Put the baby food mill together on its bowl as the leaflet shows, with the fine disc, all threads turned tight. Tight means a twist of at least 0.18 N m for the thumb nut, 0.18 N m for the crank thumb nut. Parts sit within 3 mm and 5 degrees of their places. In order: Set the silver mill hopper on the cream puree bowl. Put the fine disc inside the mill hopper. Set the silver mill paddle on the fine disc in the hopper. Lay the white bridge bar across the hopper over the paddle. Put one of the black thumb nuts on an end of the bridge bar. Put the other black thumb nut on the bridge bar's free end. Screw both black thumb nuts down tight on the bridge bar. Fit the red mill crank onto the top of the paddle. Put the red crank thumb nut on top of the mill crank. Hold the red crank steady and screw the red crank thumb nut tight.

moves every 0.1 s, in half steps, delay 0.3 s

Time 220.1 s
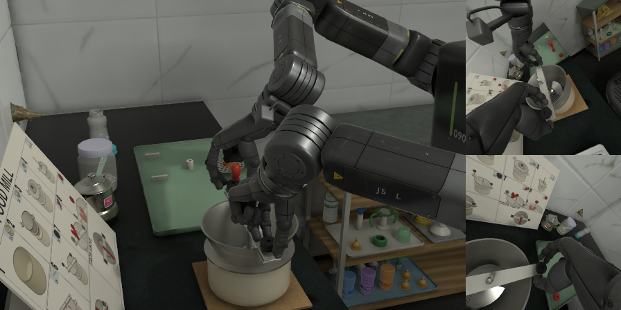C524 R499609460500600501405500530034t515522624i524571626m506571626r490541562l479539557e533539526 L512609413501600499549499413034t515478624i524429625m507429625r490460561l478460556e587567355

R500498502498418500500e504524568 L502496502500416500500r500499501e504450512
R500498502500418500500r500500502 L502498502500416500500r500499501
R500498504500420500500r500499501 L502498502500418500500r500499501e478460528
R500498502498420498500 L500498502500418500500
R500498502498422498500 L500496502500420500500
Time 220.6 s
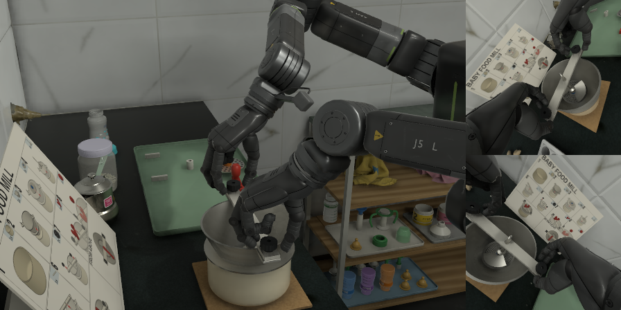C524 R499609460500600501411500454034t515522624i524571626m506571626r490541565l478539559e534544547 L512609413501600500596499473034t515478624i524429625m507429625r490460565l479461559e594555353

R500498500498422500500e488560516 L500498502500422500500e456476546
R500498500498422500500e482584504 L502498502500422500500
R500500502500418500500e478590484 L502498500500416500500
R502500502500410500500 L502498500500408498500
R502498500500402500500 L502498502500402498500e443494576
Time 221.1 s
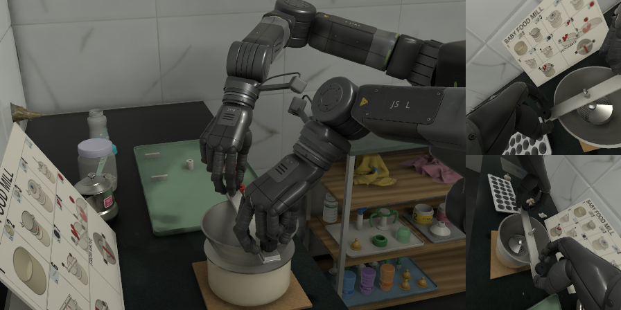C524 R499609460500600500464500407034t515522624i524571626m506571626r490540566l478539559e533555556 L512609413500600501590500544034t515478624i524429625m507429625r490460566l479461559e586546362

R502498498500396502500 L504500502500396498500
R504498498500402502500 L504500502500404498500e455498574
R504498498500420500500 L504498502500420498500e466492566
R504496500500442500500 L504496500500442500500
R504498500502458500500 L504498500500460500500
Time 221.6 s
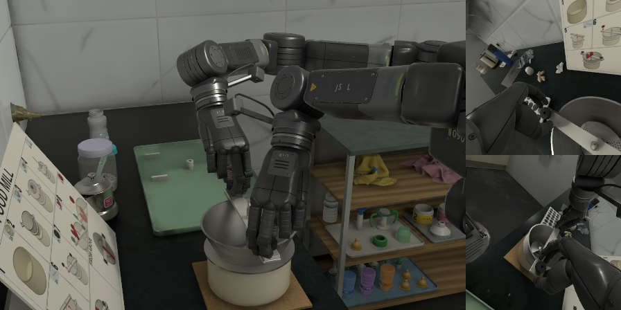C524 R498609461500600500547500412034t515522624i524571626m506571626r490540566l478539559e528570545 L512609413499600501525500597034t515478624i524429625m507429625r490460566l479461559e572544379

R502498500502474502500 L504500500500476498500
hold
L502498500500498500500
hold
hold
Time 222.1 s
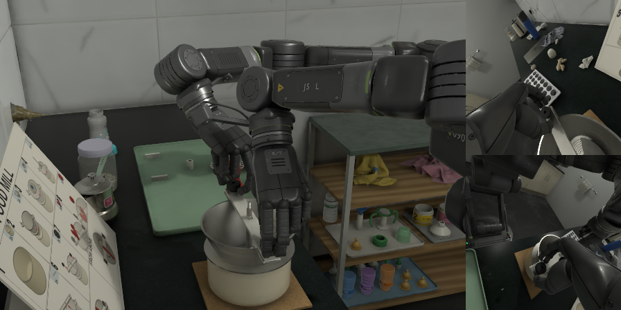C524 R498609461500600500579500439034t515522624i524571626m506571626r490540566l478539559e526571530 L512609413500600500484500599034t515478624i524429625m507429625r490460566l479461559e567544390

L502498500
hold
L502498498
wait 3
R504498500500502500500t500505500i500493500m500494500 L502498500500502500500t500495500i500505500m499505500
L502500498t500490500i500510500m499510500
R504498500500502500500t500505500i500493500m500494500 L502498498500502500500t500496500i499501500m500501500
Rt500505500i500495500m500495500 Li499501500m500501500
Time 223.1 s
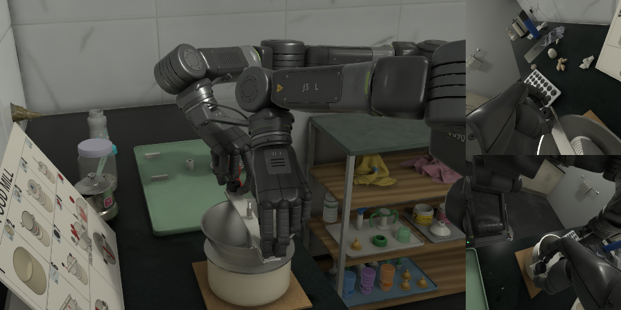C524 R498609461500600500579500439034t515522624i524571626m506571626r490540566l478539559e526571530 L512609413500600500484500599034t515478624i524429625m507429625r490460566l479461559e567544390

Rt500504500 L502498500i500501500m500501500
Rt500502499i500497499m500498499 Lt500494499i500504500m500504500r500500499
Rt500507498i499495498m500496498r500501499l501500499 Lt501489498i500506499m500506499r500500497l500500498
R502500500500506500500t501512496i499493497m500494497r500500497l501500497 L502498500500504500500t501486496i499506498m500506497l501500497
R502498500500526500500t501514496e502496528 L502498500500526500500i499506498r500500497
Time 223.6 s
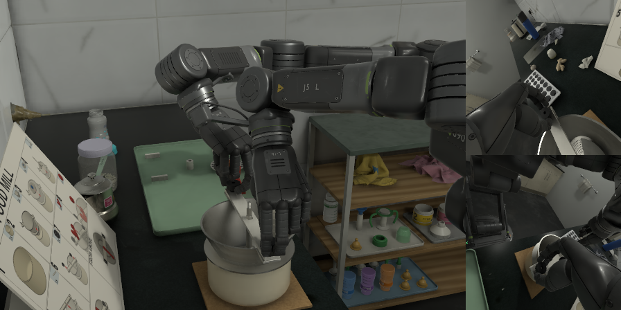C524 R499609461500600500578500438020t515528625i524563626m506564626r490540566l478539559e526571531 L512609413500600500485500599024t515473624i523435625m506434625r490460566l479461559e567544389

R502498500500552500500i499493498m499493497r500500497l501500497 L502498498500554500500t501487496i499507498m500506497r500500497l501499497
R502498500500580500500r500500497 L502498498500580500500m500506498r500500497e534480454
R502498500500598500500l500500498 L502496500500596502500r500500497l500500498
R502496500500604500500i498493498r500500497l500500498e521478584 L504496500500604502500r500500497l500500498
R502496500498604502500e524456570 L504498498502604500500e555502426
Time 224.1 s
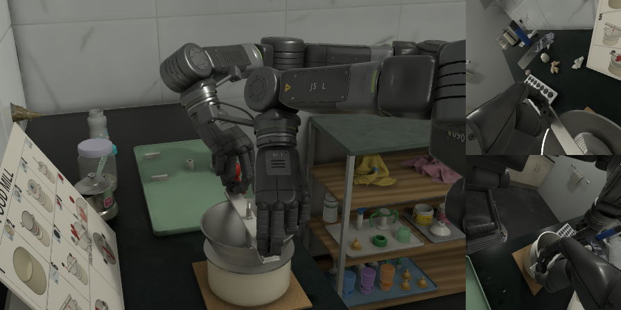C524 R499609461500600500565500424018t514529624i524562625m507563625r490540563l479539556e526571537 L512609413500600500504500600018t516470624i524437625m506437624r490460562l479461556e569543386

R502496500498596502500t503513497r500501497l500501498 L502498498500596500500
R502496500498588500500e518446528 L502498498500588500500t499487497r499499498l500499498
R502498500500584500500 L502498500502582500500
R502498500500584500500r500501499l500501499 L502498500502582500500
R502498500500584500500e504448474 L502498498502582502500r500498499l500499499e542526456
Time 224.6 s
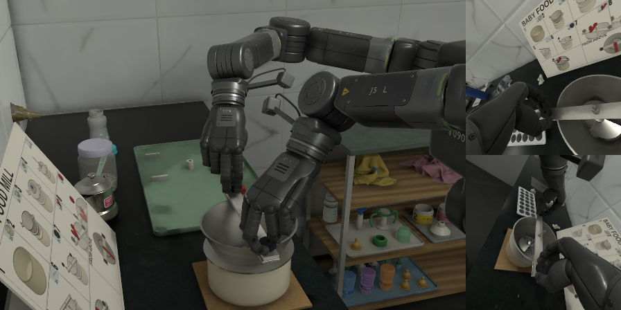C524 R499609461500600501481501402018t514530624i524562625m506563625r490540559l479540553e531563556 L512609413501600500581500559018t517470624i524437625m506437625r491460558l479460553e582541369

R502498500500582500500 L502498498502582502500
R502498500500580502500r500501499l500501499 L502498498502580500500
R502498500500580500500e494472442 L500498500500578500500
R502498502500582500500 L500498500500580500500e498556484
R502498502500580500500 L500496500502578500500e488578488
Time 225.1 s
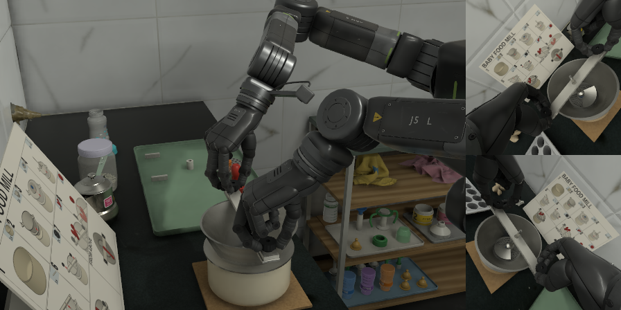C524 R499609460501600500419501442018t515530624i524562625m506563625r490541557l478541552e533550552 L512609413500600500599500487018t516470624i524437625m506437625r490458556l478459551e593548356

R502498500500584500500 L502498500502582500500e472590500
R502498500500592500500 L502498500502592500500
R502498502502600500500 L502498500500602500500
R502498502502604500500e501508406 L502498502500606500500
R502498502500600500500 L502498502500602500500
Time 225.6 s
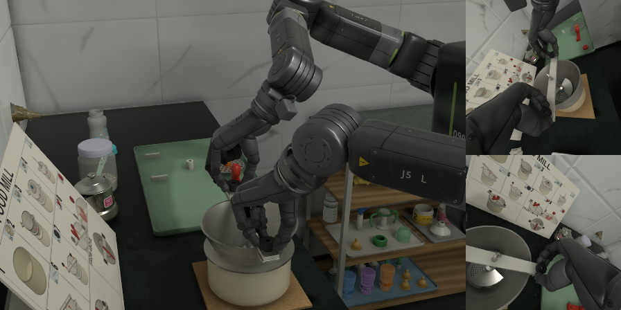C524 R499609460500600499401500512018t515529624i524562625m506563625r490542556l478542551e532544535 L512609413500600499566499424018t516470624i524437625m507437625r490457556l478458551e591564353

R502498502500584500500 L502498502500586500500
R502498502500564500500e508504448 L502498504500564500500e454490552
R502498502500544500500e512492462 L502498504498544500500
R502498502500528500500 L504496502498528500500
R502498502500514500500 L502498504500514500500
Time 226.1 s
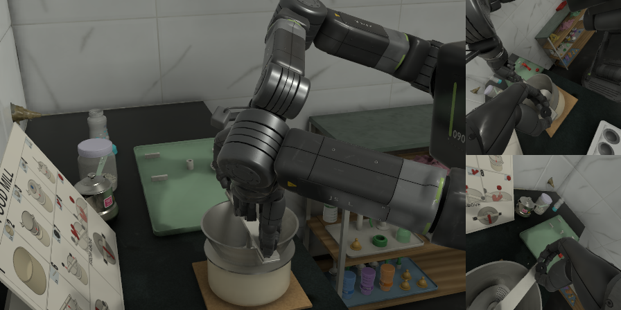C524 R499609460500600500446500584018t515529624i524562625m506563625r490542556l478542551e531547514 L512609413500600500483500401018t516470624i524437625m506436625r490457556l478458551e576571365

Rm500494498r499501499
L502498502
L502496502498500500500
hold
hold
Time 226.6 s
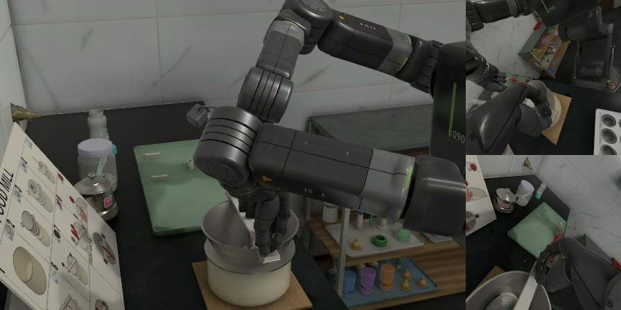C524 R499609460500600500467500595018t515529624i524562625m506563625r490543556l478542551e533546509 L512609413500600500460500408018t516470624i524437625m506437625r490457556l478458551e571570371

L502498502
hold
R502498504 L502498504
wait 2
R500498504500502500500t501512496m500495498 L502498504500502500500t499489496i499506498m500505498
R500498504500504500500t501506498i499497499m500498499 L502498504500504500500t499495498i499503499m500502499
Rt501500500i500501500m500501500 Lt501500500i500499500m500499500
R502498502500496500500t500499500 L502496502500498500500t500501500
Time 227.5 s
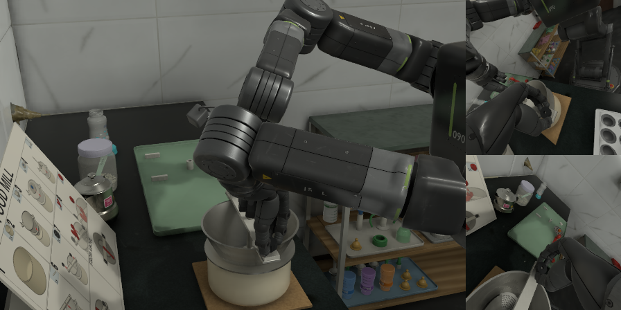C524 R499609460500600500467500594018t515529624i524562625m506563625r490543556l478542551e533546509 L512609413500600500460500408018t516470624i524437625m506437625r490457556l478458551e571570371

R502498502500474500500t501499500i500502500m500502500 L502496502500474500500t500501500i500498500m500498500
R502498502500446500500t500498500i500502500m500502500e500480532 L502498502500446500500t500502500i500498500m500498500e538498456
R502498502500420500500t500496500i500504500m500504500 L502498502500420500500t500503500i500496500m500496500
R502496502500402500500t500494500i500507500m500506500r500498504l501498504 L502496502500402502500t500505500i500494500m500495500r500500503l500501504
R502498502498396500500t500496500i500506500r500499504l500499503e499484584 L504498502500394502500r500501504l500501503e572484437
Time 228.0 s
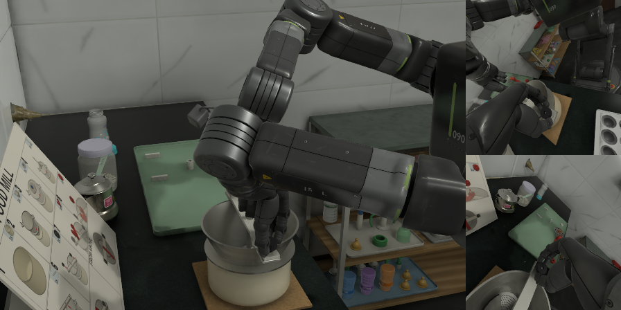C524 R499609461500600500462500592022t515527624i524563625m506565625r490543556l478542551e533546510 L512609413500600500466500406022t516473624i524435625m507435625r490457556l478458551e572570370

R502496504498398500500t500499500r500498507l501498506 L502496502500396500500m500497500r500502507l501502505
R502498504500404500500l500499503 L502496502502404500500l500500503e552454468
R500498502498412500500r500500504l500500503 L500498504502412502500r500499503l500500503
R500498502498416500500r500500502l500500502e505514576 L502498502500414502500r500500502l500500502
R502498504498418500500r500500502 L502498502500416500500r500500502
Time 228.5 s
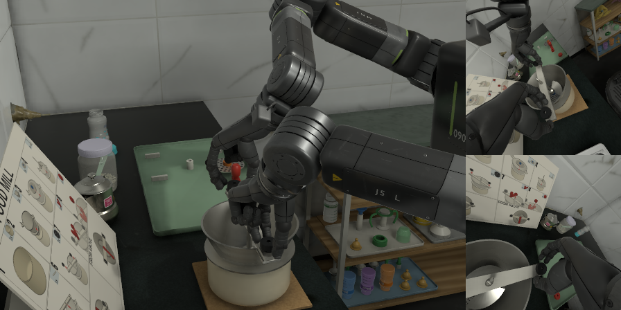C524 R499609460501600500405501532034t515522624i524571625m506571625r490541560l478540555e533541529 L512609413501600499548499412033t515478624i524429625m507430625r490459561l478460554e588566354

R502498504498418500500 L502496502500418500500l500500501e496452516
R500500502498418500500r500500501l501500501 L502498504500418500500r500501501l500500501
R498498502498420500500r500500501 L500496504500418502500e474458532
R500498502500422500500 L500498502500418500500
R500498502500420500500 L502498500500418500500l501500501
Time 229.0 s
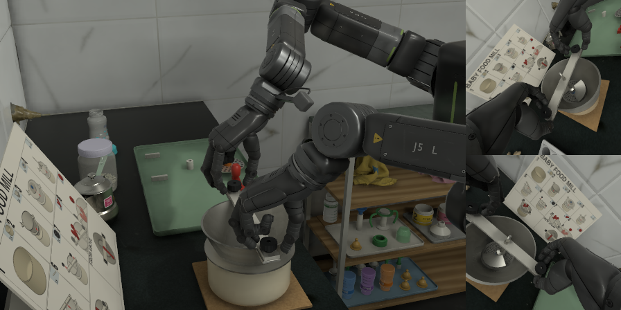C524 R499609461500600501407500462034t515522624i524571625m506571625r490540565l478540558e534546549 L512609413501600500593499464034t515478624i524429625m507429625r490459565l478460558e593554353

R500498500498420500500e488562510 L502500500500420500500
R500498500498416500500l500499501e480588494 L500498500500416500500l501501501e448476562
R502500502500410500500e476596472 L502498502500408498500
R502500502500402500500 L502498502500402498500
R502498500500396500500 L504498502500396498500
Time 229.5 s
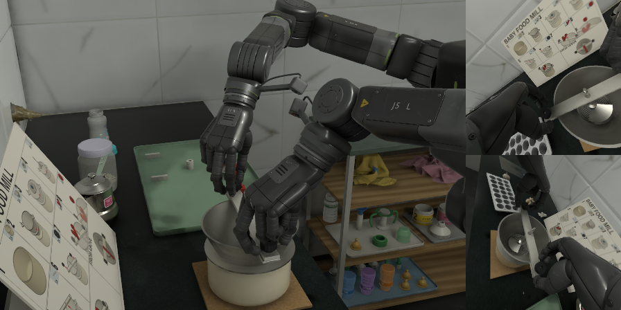C524 R499609461500600500464500407034t515522624i524571625m506571625r490540566l479540559e533557556 L512609413500600500590500544034t516478624i524429625m507429625r490460566l479460559e585546363

R502498498500398500500 L504500500500398498500e450506572
R504498498500414500500 L504500500500414498500e462494570
R504498498500432502500 L504498502500434498500
R504496500502452502500e496486444 L504496502500454500500
R504496500502470500500 L504498500500470500500
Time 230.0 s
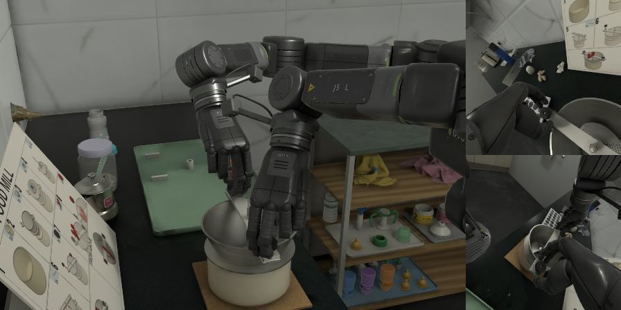C524 R498609461500600500549500413034t515522624i524571625m506571625r490540566l479539560e527572542 L511609413499600500523500597034t516478624i524429625m507429625r490460566l479461560e571544382

R502496500502486500500 L504498500500484500500
hold
hold
R502498500500500502500 L502498500
hold
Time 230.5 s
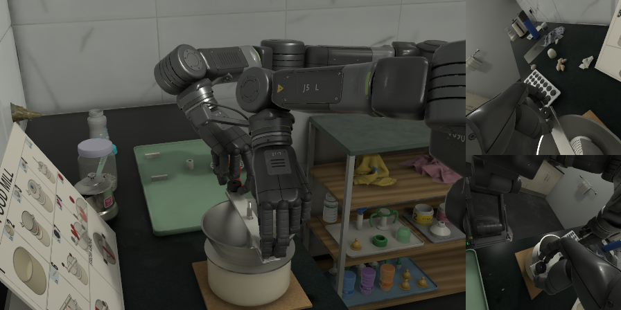C524 R499609461501600500579499439034t515522624i524571625m506571625r490540566l479539560e526571530 L512609413500600500484500599034t516478624i524429625m507429625r490460566l479461560e567544390

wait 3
L502498498
R502498498
L502498498
hold
R504498500
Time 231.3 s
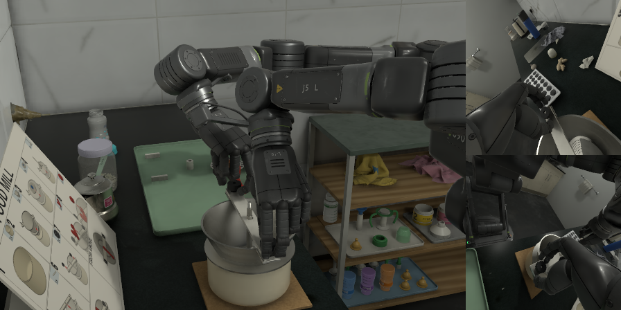C524 R498609461500600500579500439034t515522624i524571625m506571625r490540566l479539560e526571530 L512609413500600500484500599034t516478624i524429625m507429625r490460566l479461560e567545390

Ri500499500
Rt500505500i500495500m500494500 Lt499494500i500506500m500505500
R506498500500502500500i500495500m500490500 L504498500500502500500t500492500i500508500m500507500
R506498500500504500500t500505500i500495500m500495500 L502498500500504500500t500495500i499502500m500502500l500500499
Rt500504500i500495500m500495500 L502498500t500499500i500502500m500501500l500499500
Rt500504500i500495500 Lt500501500i500504500m500504500l500499500
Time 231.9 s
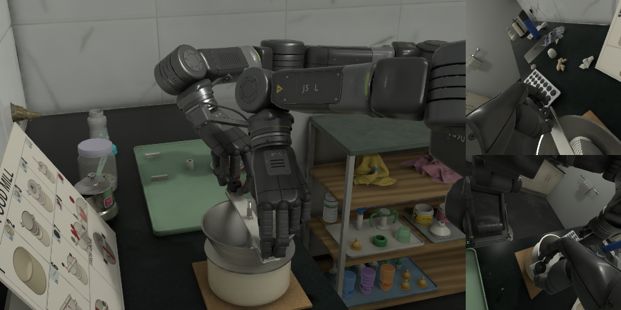C524 R499609460500600500579500439031t515523624i524569625m506570625r490540566l479539560e526571530 L512609413500600500484500599032t515477624i524430625m507430625r490460566l479461560e567545389

Rt500502499i500499499m500499499 Lm500504500l500500501
Rt501507498i499498499m500497498r500500498l500501498 L502498498m500504500
Rt501512496i499496498m500495497r500500497l501500497 Lt500494499i499502499m500500499l500500499
R502498500500516500500t501513497i499495499m500494498l501501497 L502498500500516500500t501489497i499504498m500502498r500499498l500500497
R502498500500542500500i499494498m500494498r500500497l501501497 L502498500500542500500t501485496i499505498m499504498r500500497l501500497e516486480
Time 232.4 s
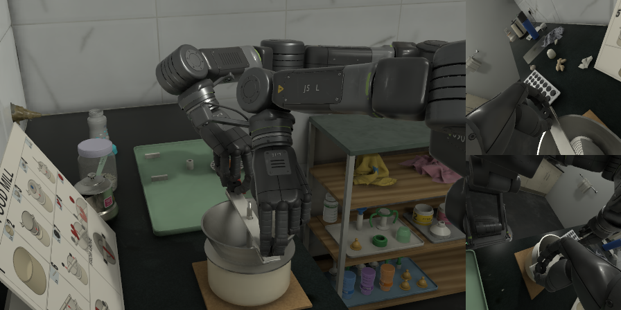C524 R499609460500600500578500437020t515528624i524563625m506563625r490540566l478539560e526571531 L512609413500600500485500599022t515473624i524437626m507436625r490460566l479461560e567544389

R502498502500570500500r500500497e509496574 L504496500500570500500t501488497i499506498m499505498r500500497l501500497
R504498502500592500500l500500498 L504496500500592500500i499507498r500500497
R502498502500602500500r500500497l500500498 L504498500500602500500t500489497r500500497l500500498e548490432
R502496500500604500500 L502498500500604500500r500500497l500500498
R502498500500600502500r500501497l500501498e522446554 L502496498500598500500t499489497r500500497l500499498
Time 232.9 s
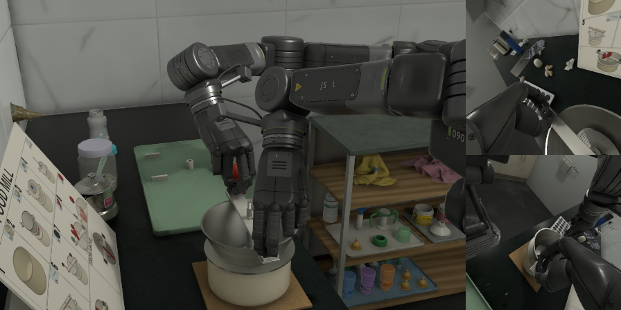C524 R499610461500600500550500414018t514530624i524563625m506563625r490540561l479540555e527571540 L512609413500600500522500598019t516470624i524437625m506437624r490460563l479461556e570542385

R502498500498592502500 L502498498502592500500
R502496500498586502500 L502498498502586502500r500499498l500499498e552518440
R502498500500584500500t503512497r500501498l500501498 L502498498502584502500
R502498500500582500500e506446480 L502496500500582500500
R502498500500582500500 L502496500500582500500t499489497r499499499l500499499
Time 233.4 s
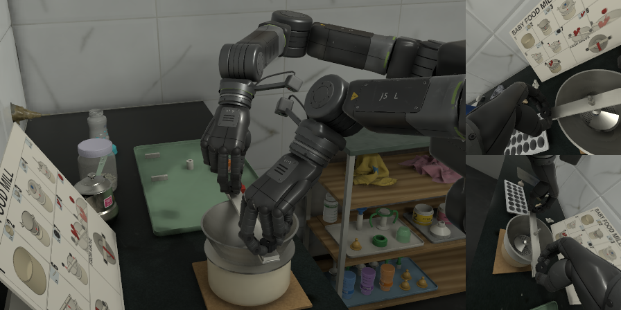C524 R499610461500600500465500406018t514530624i524563625m506563625r490541558l478541552e532561557 L512610413501600500590499544018t516470624i524437625m506437624r490460559l479460553e583543367

R502498500500582500500r500502499 L502496498502580502500
R502498500500582500500e494470444 L502498498502580502500
R502498500500580500500 L500496498502580500500t499489497r500499499l500500499
R502498500500580500500 L500496500502580500500
R500498500500582500500 L500496500502580500500e480584494
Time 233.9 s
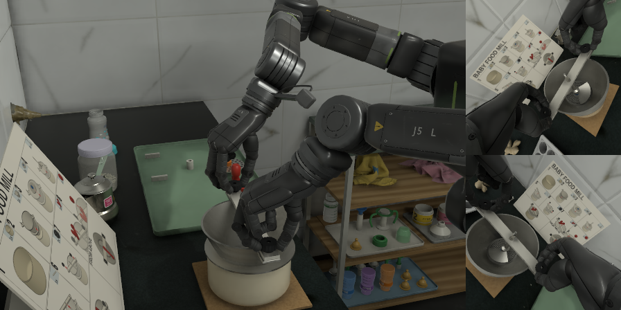C524 R499610461500600500411500455018t515530624i524563625m506563625r490543556l478542551e533550551 L512610413500600499596499472018t516470624i524437625m506437624r490459557l478458552e593550355

R502498500500588500500 L502498500502586500500
R502498500500594500500e499490410 L502500500500594500500
R502498502500600500500 L500496502500600500500
R502498502500604500500 L502496502500604500500
R502498502500592498500 L502498502500594500500
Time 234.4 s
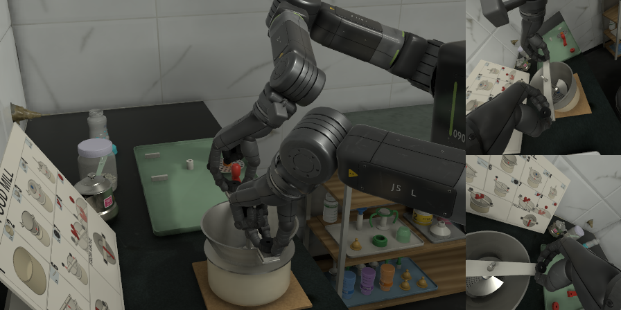C524 R499610460500600499402500521018t515530624i524563625m506563625r490543556l478542551e531545533 L512610413501600500558499418018t515470624i524437625m506436624r490458556l478458551e590566353

R502498502502574498500e510504438 L502498504500576500500
R504498504500554500500e514488454 L502496504500554500500
R504496502500536500500 L502496502498536500500
R502498502500520500500 L502496504498520500500
R502498502500508500500 L502496504498508500500
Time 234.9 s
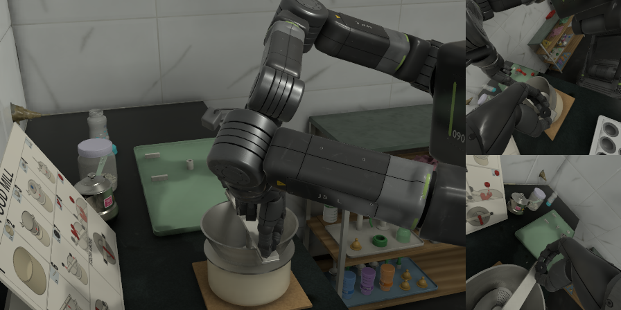C524 R499610460500600500455500589018t515530624i524563625m506563625r490543556l478542551e532547513 L512610413500600500472501404018t515470624i524437625m506436624r490458556l478458551e575571367

R502498502
hold
hold
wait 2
L502496504
Rt501512497i499495499
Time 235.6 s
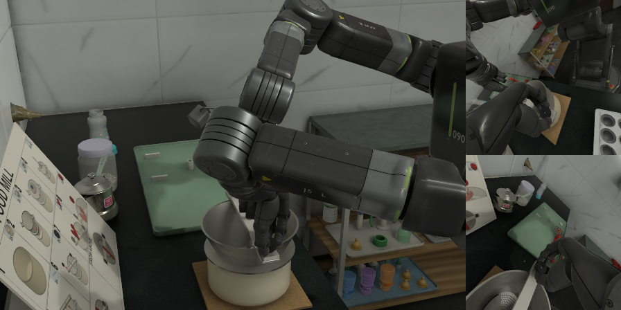C524 R499610460500600500467500594018t515530624i524563625m506563625r490543556l478542551e533546509 L512610413500600500460500408018t515470624i524437625m506437624r490458556l478458551e571571371

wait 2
R502498502500502500500t501507498i500496499m500495498 L502496504500502500500t499493498i499504499m500503499r500499500
R502498502500504500500t500502500i500499500m500499500 L502496504500504500500t500498500i500501500m500501500r500499500
Rt500499500i500501500m500501500 Lt500501500i500499500m500499500r500501500
R502498502500498500500t500499500i500502500m500501500 L500496502500498500500t500501500i500498500m500498500r500501500
R502498502500474500500t500498500i500502500m500502500 L502496502500474500500t500501500i500498500m500497500e516496480
R502498502498446500500t500497500i500503500m500502500 L502498502500446500500t500502500i500497500m500497500
R502498504498420500500t500494500i500505500m500507500r500499502l500499501 L504498502500420502500t500505500i500494500m500495500r500501502l500501501
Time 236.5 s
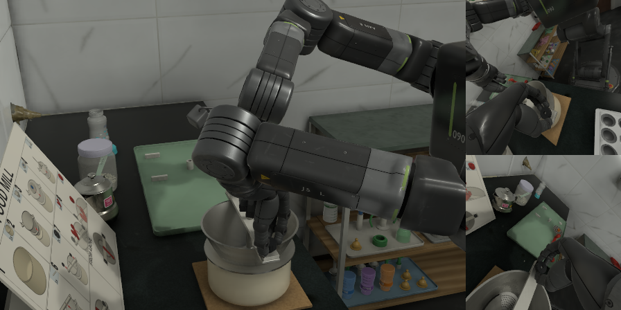C524 R499610460500600500468500595021t515529624i524565625m506565626r490543556l478542551e533547508 L512609413500600500459500409021t515473624i524436625m506436624r490458556l478458551e571570372

R502496504500402500500m500505500r500496504l501497503e498478572 L502498502500402502500t500504500r500503503l501502505e570494432
R502496502500396500500r500499505l501498505 L502496502500394500500m501497501r500501506l500501504
R502496502500398500500r500499503 L502496502500396500500l500501503e562468454
R500500504498404500500r500501504l500500502 L502498502502404502500i500499500r500500503l501501504e552454468
R500498504498412500500r500500504l500500503 L502498502502412502500r500500502l501501504
